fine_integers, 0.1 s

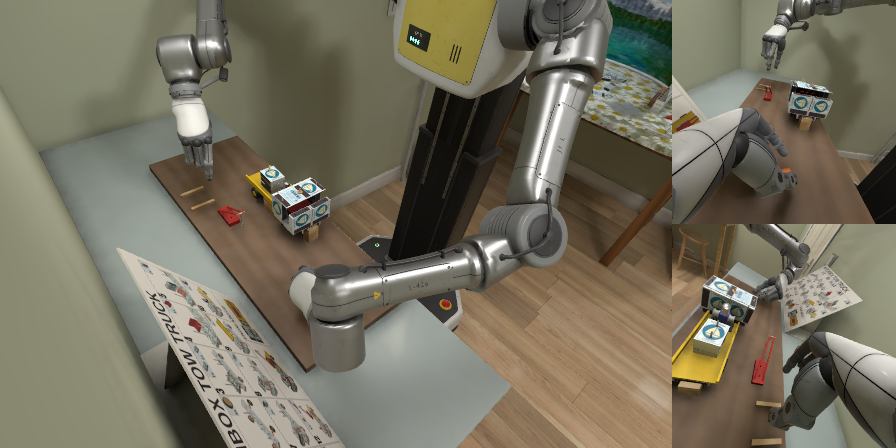R 609 -198 982, -1 0 -100, 38 92 0, 37, tips 13 14 134, 16 88 135, 6 47 80, -11 43 71. L 549 182 902, -68 -23 -69, -29 96 -3, 14, tips 15 -29 134, 17 -72 135, 7 -47 80, -11 -43 71. Base. Camera 879 523 1535, -49 -51 -70, -77 64 7
60856,-19801,98200,-6073,-30761,36,3703,1261,1420,13404,1647,8762,13534,630,4723,8020,-1062,4343,7090,54941,18168,90192,3230,-23215,1785,1430,1503,-2911,13421,1662,-7242,13513,672,-4680,7969,-1113,-4330,7128,0,0,0

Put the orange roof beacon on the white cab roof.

60845,-19823,98202,-6070,-30763,34,3695,1296,1421,13408,1648,8829,13531,632,4724,8029,-1064,4379,7047,54890,18141,88680,3171,-23255,1737,1420,1483,-2854,13412,1646,-7209,13505,661,-4696,7996,-1111,-4330,7138,2,-4,0
